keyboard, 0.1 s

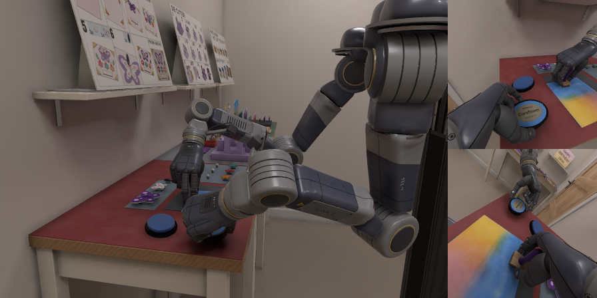R -76 306 800, -1 100 -1, -17 -1 -99, 26, tips 14 27 124, 24 67 125, 6 68 125, -10 43 56, -22 42 51. L -25 295 603, 7 79 61, 99 2 -13, 41, tips 16 -7 125, 16 -82 125, 6 -45 63, -10 -43 56, -22 -41 51. Base. Camera 1144, 0 22 98, 100 -1 0

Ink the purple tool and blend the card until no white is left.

R> d7 f1 w21 x15 L> a9 r15 s11 k1 q1 x16
